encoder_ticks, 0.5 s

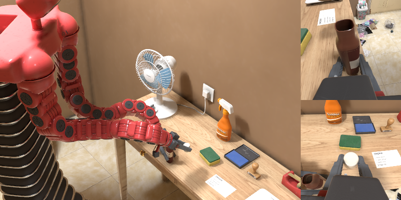R joints 18 6 -29 24 -19 -27 -54, 697 3 146, 62 45 -65, 58 -82 -2, 30. L joints 35 1 -23 23 9 -30 -85, 618 46 36, 54 -62 -57, -76 -65 0, 32. Torso joints 706. Camera 741 -1443 1447, -12 80 -58, 99 13 -2
2255,2115,1712,2321,1833,1736,1439,30,2444,2055,1787,2313,2149,1710,1083,32,706

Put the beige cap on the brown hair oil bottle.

2261,2082,1706,2366,2015,1655,1193,0,2445,2056,1787,2313,2149,1710,1085,0,706
